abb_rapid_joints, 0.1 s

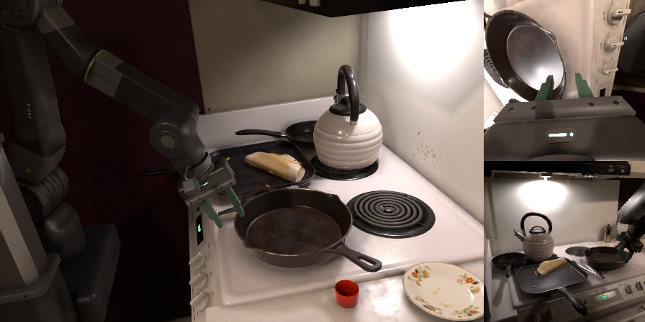R joints 103 24 103 8 32 -107, -91 -441 90, -1 -37 -93, 3 93 -37, 43. Torso joints 488. Camera -803 -417 557, 90 -8 -43, -14 -98 -10
MoveAbsJ [102.9,24.0,103.0,8.2,31.8,-107.2], vmax, fine, tool0;
g_MoveTo 42.8;
Set_torso [488.5];

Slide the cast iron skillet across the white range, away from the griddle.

MoveAbsJ [102.7,27.2,103.0,8.5,29.0,-107.4], vmax, fine, tool0;
